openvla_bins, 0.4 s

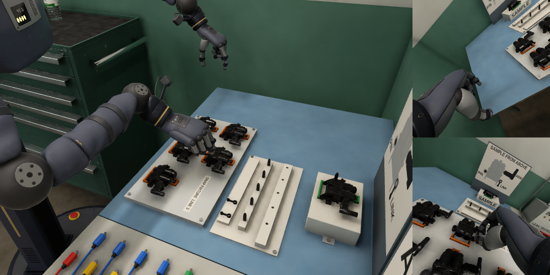R -2 35 806, 36 70 62, 85 2 -52, 5, tips 15 34 124, 15 63 125, 7 44 70, -10 41 62, -22 39 56. L 28 -260 1093, 3 81 58, -91 -22 34, 45, tips 15 -6 124, 15 -87 125, 6 -44 74, -10 -40 66, -22 -39 60. Base. Camera 552, -2 -81 -59

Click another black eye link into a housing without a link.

123 135 137 128 127 126 0 128 129 128 128 128 128 128 128 127 128 128 127 128 128 127 128 128 128 128 128 128 118 128 128 128 128 128 128 128 128 128 128 128 128 128 128 128 128 128 128
